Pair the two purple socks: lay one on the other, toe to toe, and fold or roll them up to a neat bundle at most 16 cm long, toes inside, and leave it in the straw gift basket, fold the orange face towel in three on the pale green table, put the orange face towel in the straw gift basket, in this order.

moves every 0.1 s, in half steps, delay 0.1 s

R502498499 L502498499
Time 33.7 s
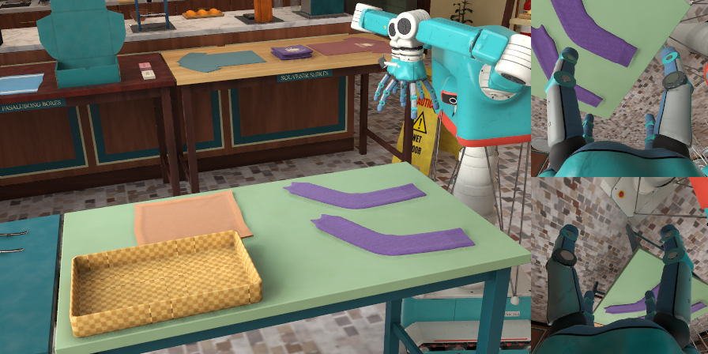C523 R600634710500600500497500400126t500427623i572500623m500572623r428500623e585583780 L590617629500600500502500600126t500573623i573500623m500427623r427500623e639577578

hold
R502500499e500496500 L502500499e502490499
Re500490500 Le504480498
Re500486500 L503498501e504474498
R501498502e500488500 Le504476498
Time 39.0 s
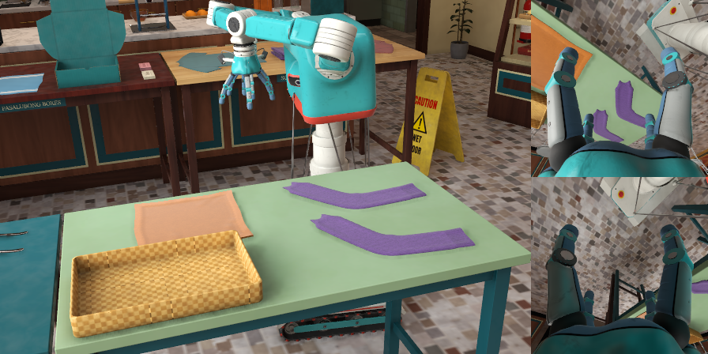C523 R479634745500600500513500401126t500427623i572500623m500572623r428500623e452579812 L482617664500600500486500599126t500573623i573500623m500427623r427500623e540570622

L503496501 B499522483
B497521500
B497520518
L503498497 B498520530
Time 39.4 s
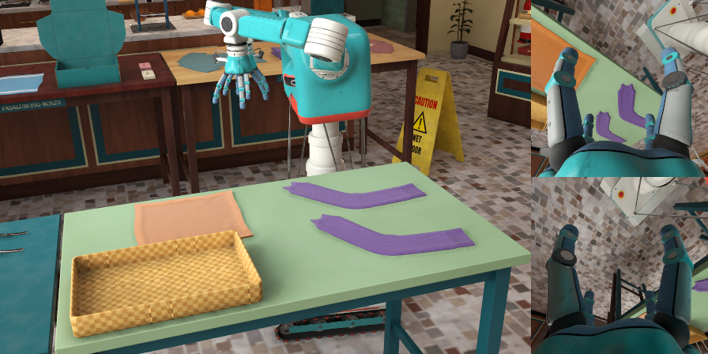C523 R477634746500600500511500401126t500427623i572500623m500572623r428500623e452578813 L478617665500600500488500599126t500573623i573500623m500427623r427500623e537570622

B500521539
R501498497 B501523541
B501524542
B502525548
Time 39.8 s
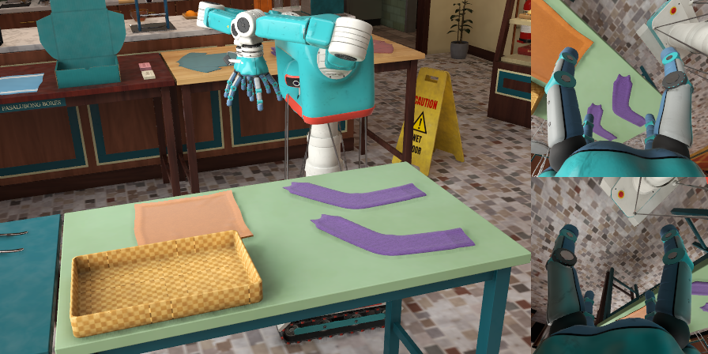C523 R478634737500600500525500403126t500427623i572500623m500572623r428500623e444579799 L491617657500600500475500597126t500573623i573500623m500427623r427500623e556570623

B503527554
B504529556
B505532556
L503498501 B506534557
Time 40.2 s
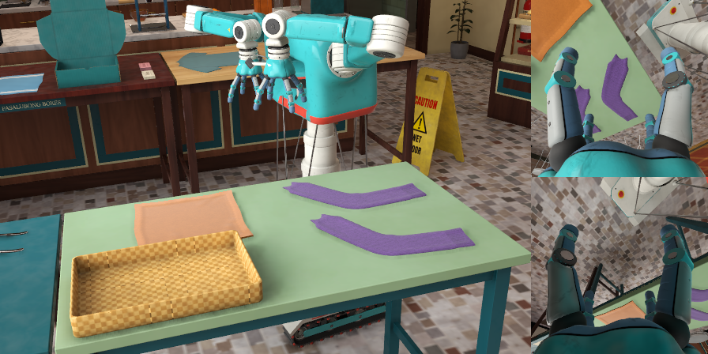C523 R482634725500600500544500410126t500427623i572500623m500572623r428500623e436579777 L512617649500600500455500589126t500573623i573500623m500427623r427500623e584570629

L502498499 B508536557
B509539559
B511541560
B512543560
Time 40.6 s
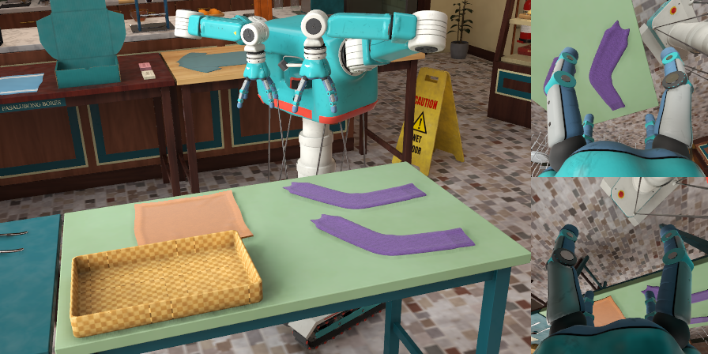C523 R490634712500600500564500423126t500427623i572500623m500572623r428500623e432579751 L536617645500600500435500576126t500573623i573500623m500427623r427500623e611570643

R501498497 B513545559
B513546558
B512548554
B511550549
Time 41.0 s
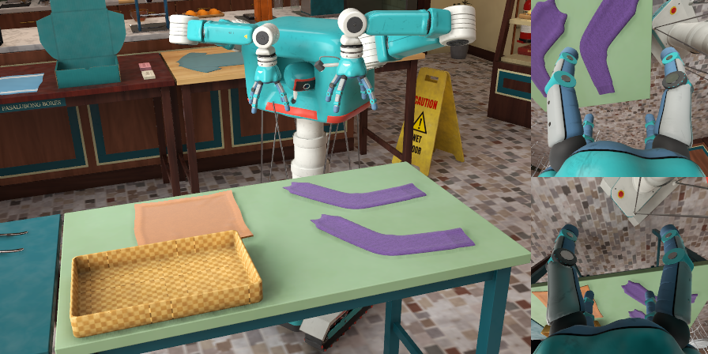C523 R499634699500600500581500441126t500427623i572500623m500572623r428500623e433579724 L560617645500600500419500559126t500573623i573500623m500427623r427500623e632570661

B510552544
B509554539
B508556532
B507557525
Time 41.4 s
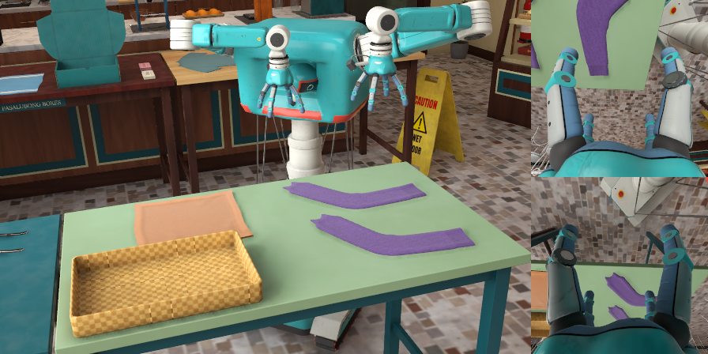C523 R507634691500600500590500457126t500427623i572500623m500572623r428500623e438579703 L577617649500600500409500542126t500573623i573500623m500427623r427500623e645570677

B506559519
L500498500 B505560511
B504561503
R498498501 B502562494
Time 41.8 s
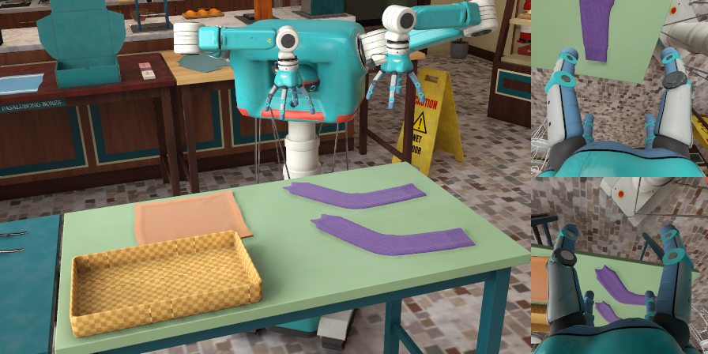C523 R513634686500600500595500468126t500427623i572500623m500572623r428500623e442579691 L587617652500600500405500531126t500573623i573500623m500427623r427500623e651570687

B500563486
L499496503
hold
hold
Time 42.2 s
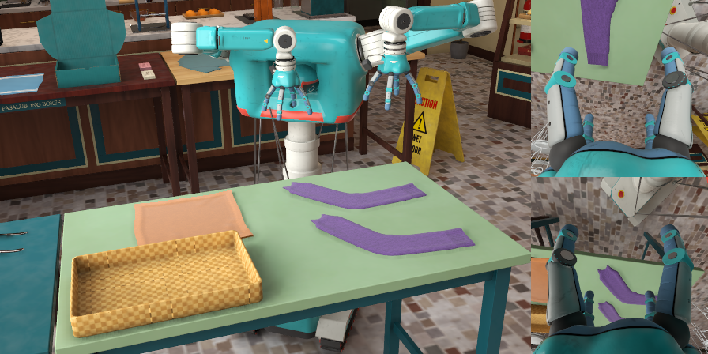C523 R510634686500600500593500464126t500427623i572500623m500572623r428500623e439579695 L582617649500600500407500536126t500573623i573500623m500427623r427500623e648570681

hold
hold
hold
hold
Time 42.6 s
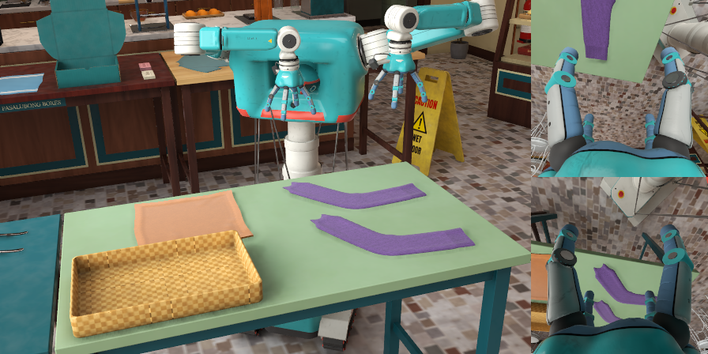C523 R512634685500600500595500468126t500427623i572500623m500572623r428500623e441579692 L587617651500600500405500532126t500573623i573500623m500427623r427500623e650570685

R502496504
hold
B500500501
B505500506
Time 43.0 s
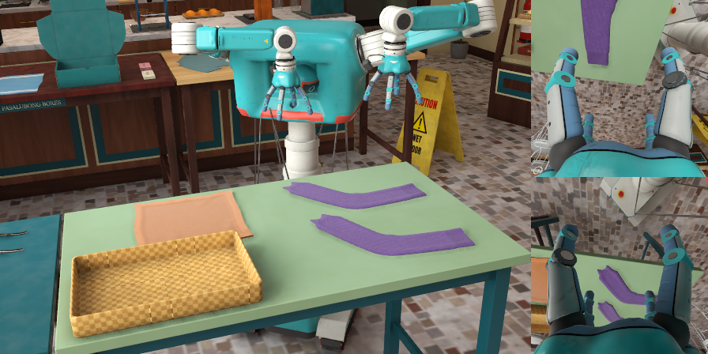C523 R511634686500600500594500465126t500427623i572500623m500572623r428500623e439579695 L584617650500600500406500535126t500573623i573500623m500427623r427500623e648570681

B513500523
B521501543
L504500500 B528503537
B531504539
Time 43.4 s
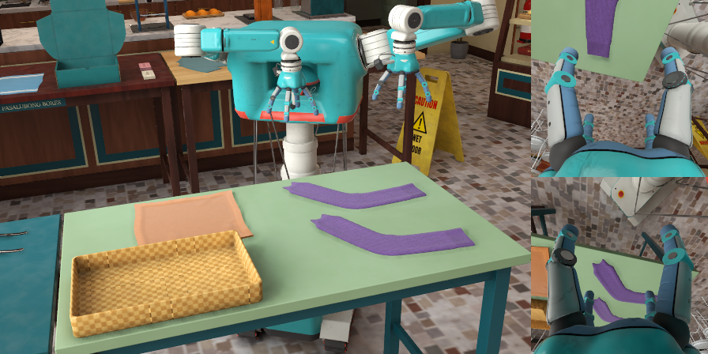C523 R516634678500600499597500476126t500427623i572500623m500572623r428500623e445579676 L593617651500600500403500524126t500573623i573500623m500427623r427500623e654570690

B531504542
B528506533
B521507519
L497498499 B511509502
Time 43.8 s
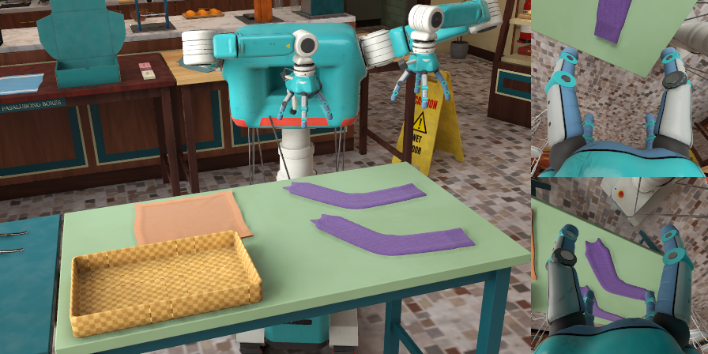C523 R525634664500600500600500492126t500427623i572500623m500572623r428500623e454579652 L605617651500600500400500507126t500573623i573500623m500427623r427500623e658570699

B505510493
B511510505
B524510525
L506502493 B535510533
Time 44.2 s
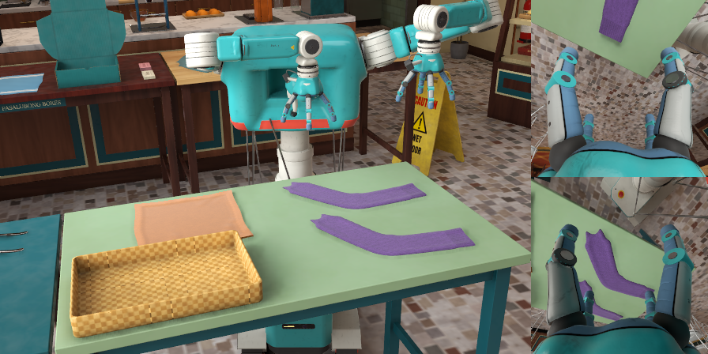C523 R528633659500600499600500498126t500427623i572500623m500572623r428500623e460578640 L609616650500600499400500501126t500573623i573500623m500427623r427500623e660570701

B541508536
B541509537
R503498501 B535511527
B525512514
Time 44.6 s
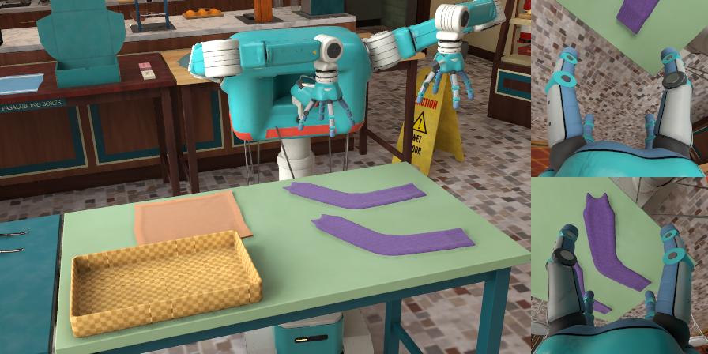C523 R540634642500600500599500515126t500427623i572500623m500572623r428500623e475579613 L622617646500600500401500485126t500573623i573500623m500427623r427500623e662570706

R497496503 L496496502 B511513495
hold
hold
R501498502 L502498504
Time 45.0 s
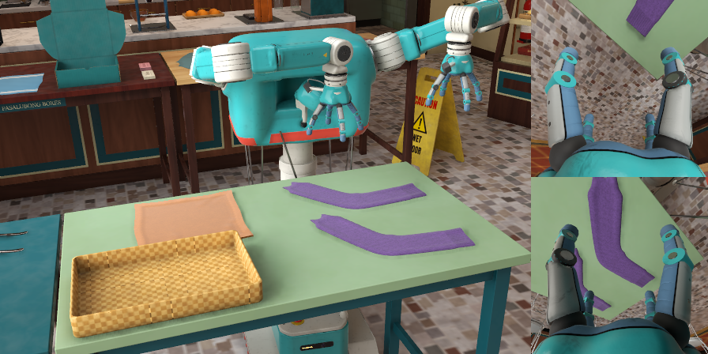C523 R541634637500600500599500515126t500427623i572500623m500572623r428500623e475578610 L622617641500600500401500484126t500573623i573500623m500427623r427500623e663570701

hold
hold
B500500500
Li503500499r497500499
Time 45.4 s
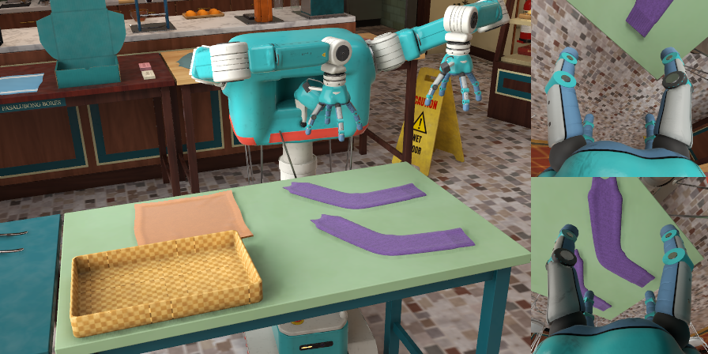C523 R541634637500600500599500515126t500427623i572500623m500572623r428500623e475579610 L623617642500600500401500484126t500573623i573500623m500427623r427500623e663570701

Li510500495r490500495
Li515500492r485500492
Li513500492r487500492
Li511500493r489500493
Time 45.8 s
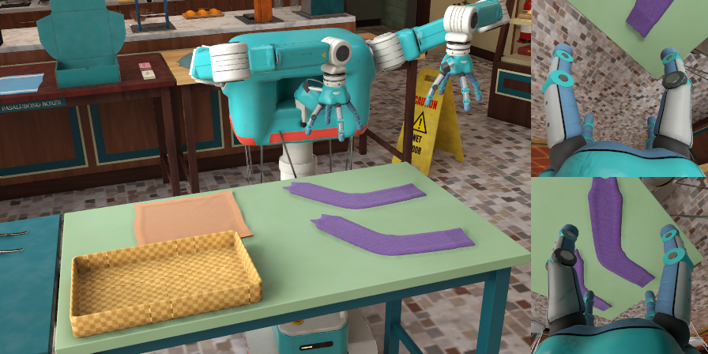C523 R541634637500600500599500515126t500427623i572500623m500572623r428500623e475579610 L623617642500600500401500484126t500573623i584500618m500427623r416500618e663570701

Li510500492r490500492
Li508500494r492500494
hold
hold
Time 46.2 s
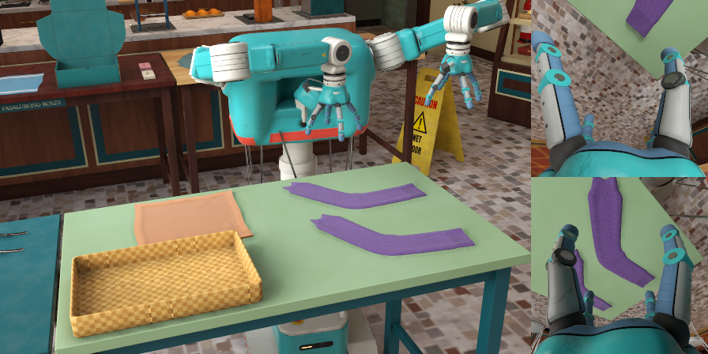C523 R541634637500600500599500515126t500427623i572500623m500572623r428500623e475579610 L623617642500600500401500484126t500573623i594500611m500427623r406500611e663570701

Ri503500499r497500499
Ri510500495r490500495
Ri512500494r488500494
Ri518500489r482500489
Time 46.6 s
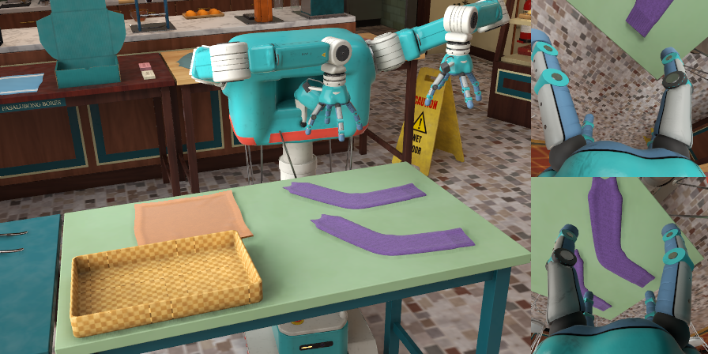C523 R541634637500600500599500515126t500427623i578500621m500572623r422500621e475579610 L623617642500600500401500484126t500573623i595500609m500427623r405500609e663570701

Ri514500490r486500490
hold
Ri504500496r496500496
Ri505500496r495500496
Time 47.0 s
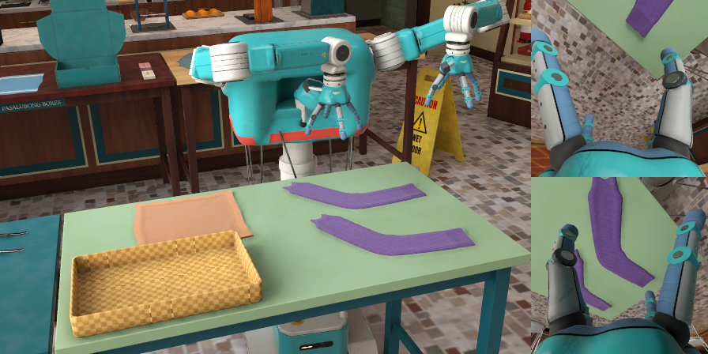C523 R541634637500600500599500515126t500427623i591500613m500572623r409500613e475579610 L623617642500600500401500484126t500573623i595500609m500427623r405500609e663570701

Rt500503500m500498500 L500498500t500497500m500503500
R498502490500506500500t500511500m500489500 L496506484t500489500m500511500
R495510476500514500500t500512500m500488500 L492518464t500488500m500512500
R492518460500522500500t500510500m500489500 L486530441t500490500m500511500
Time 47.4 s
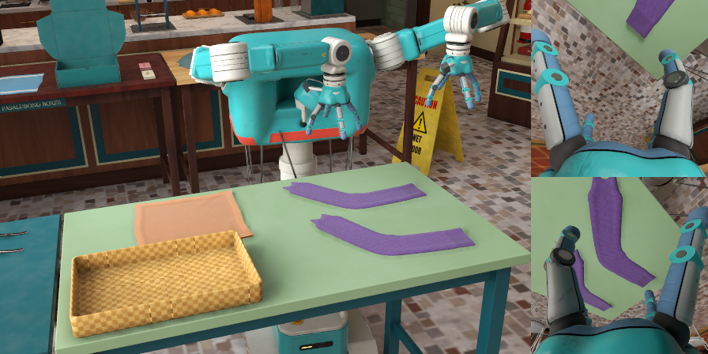C523 R541635636500600500599500512117t500435624i595500609m500565624r405500609e473579609 L622618639500600500401500484117t500565624i595500609m500435624r405500609e663571697

R490524450500530500500t500507499m500490499 L484540424t500493500m500511500
R491526447500532500500t500505500m500489500 L483544416t500495500m500511500
R489526446500532500500t500505500m500489500 L482544414t500495500m500511500
R489526446500532500500t500506500m500488500 L482544414t500494500m500511500e475518417
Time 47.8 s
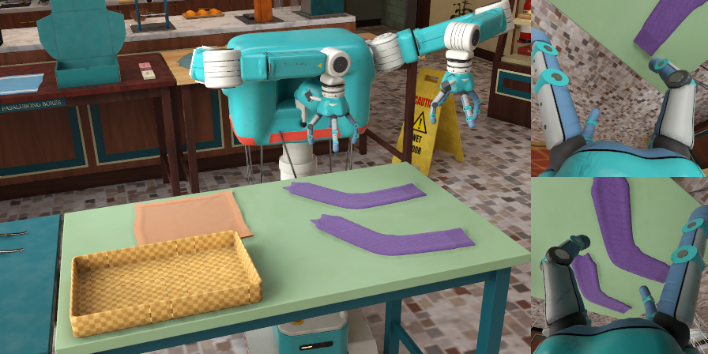C523 R539640624500600500599500490095t500444623i596500609m500552623r404500609e468583608 L619627622500600500401500484094t500556624i595500609m500448624r405500609e660574678

R490526444500532500500t500507500m500489500 L481544417t500493500m500511500e471516423
R491526445500532500500t500508500m500488500 L481542417t500492500m500512500
R489526448497532499500t500508500m500488500 L483542416t500492500m500512500
R490522454497532499500t500508500m500488500 L483544416t500492500m500512500
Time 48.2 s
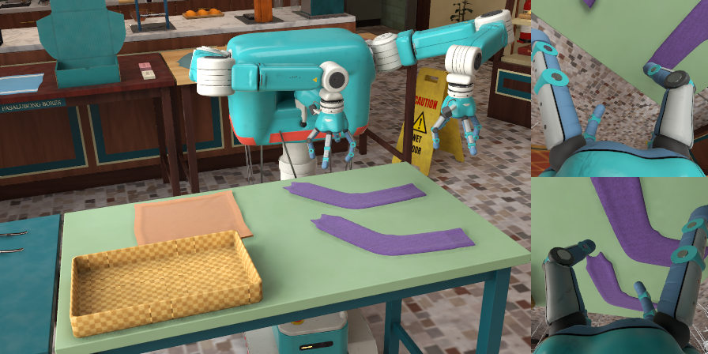C523 R536647612500600500594500466073t500453623i596500609m500539623r404500609e464587606 L615637603500600500401500484073t500547624i595500609m500461624r405500609e652579661

R492516464500532500500t500508500m500487500 L481542417t500492500m500513500
R495514472500534500500t500512500m500487500 L481542417t500488500m500513500
R496516474500534500500t500512500m500494500 L484542418t500487499m500506499
R493524466500530500500t500512500m500494500 L483548421499500498500t500487499m500506499
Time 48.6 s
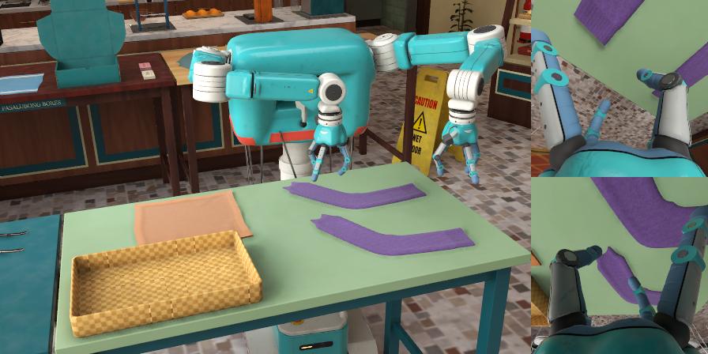C523 R535651604500600500582500443046t500465623i596500609m500525624r404500609e463590606 L610647584499600501401499484046t500535624i595500609m500475624r405500609e640587646

R491534458500524500500t500513500 L483554423t500489500m500502500
R492550454500520500500t500505498i500500499m500490496r500500499e497526499 L485564433t500496498i500500499m500511496r500500499
R491566452500516500500t500502500m500499500e502536499 L490572444t500499500i501500499m500501500r499500499
R494560464497512499500t500505499m500494498e506534500 L493562462497500499500t500496499m500504499r499500499
